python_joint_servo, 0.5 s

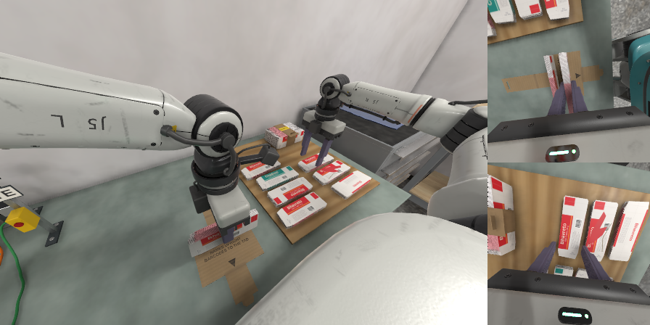R joints 113 87 -110 89 -89 93 98, 387 -559 925, 0 0 -100, -99 10 0, 65. L joints 125 -12 -107 93 -54 68 -8, 307 -124 965, 0 0 -100, -99 16 0, 14. Torso joints 335. Base. Camera 139 -50 1315, 62 -46 -64, -59 -81 0
right.servo_j([1.971, 1.511, -1.921, 1.550, -1.551, 1.620, 1.711])
right.gripper.move(0.065)
left.servo_j([2.187, -0.210, -1.873, 1.615, -0.939, 1.179, -0.135])
left.gripper.move(0.014)
torso.move(0.335)
base.move(0.000, 0.000, 0.000)

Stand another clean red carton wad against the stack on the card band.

right.servo_j([1.923, 1.509, -1.942, 1.540, -1.551, 1.552, 1.708])
left.servo_j([2.104, -0.247, -1.956, 1.633, -1.014, 1.078, -0.112])
left.gripper.move(0.010)
